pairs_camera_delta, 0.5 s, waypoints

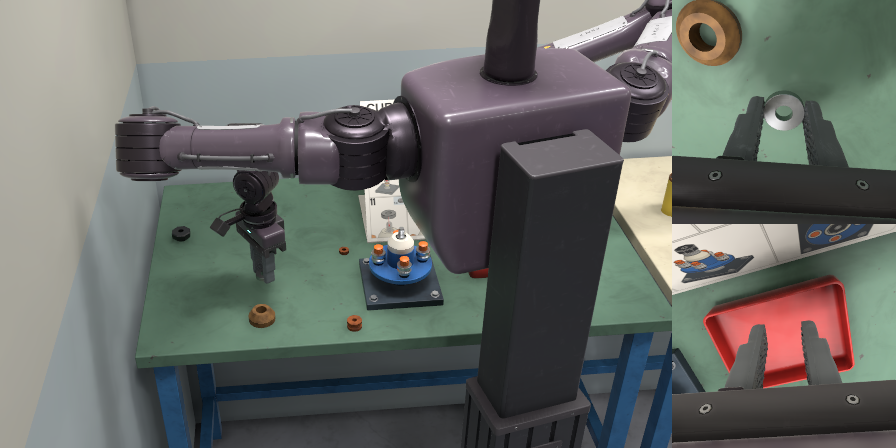R 354 -47 1717, 2 83 56, 100 4 -9, 27. L -142 93 1633, 2 83 56, -57 -45 69, 31. Base. Camera 1047, -2 -83 -56

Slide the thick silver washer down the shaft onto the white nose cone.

R: position x=+1 y=+0 z=+1 | L: position x=+173 y=-82 z=-33 rotation rx=-0.1 ry=+0.1 rz=+0.0 grip=-6 | base forward=+0 left=+0 turn_left=+0.0
